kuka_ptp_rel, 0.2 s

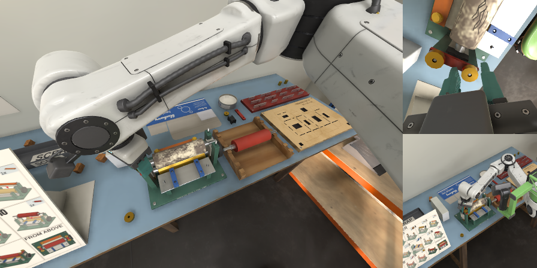R joints 22 103 -95 123 98 -79 155, 723 238 159, 0 -1 -100, -82 -58 0, 36. Torso joints 361. Base. Head -25 50. Camera 512 162 478, 58 -27 -76, -43 -91 0

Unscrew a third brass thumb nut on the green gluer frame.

GRIP(1.5)
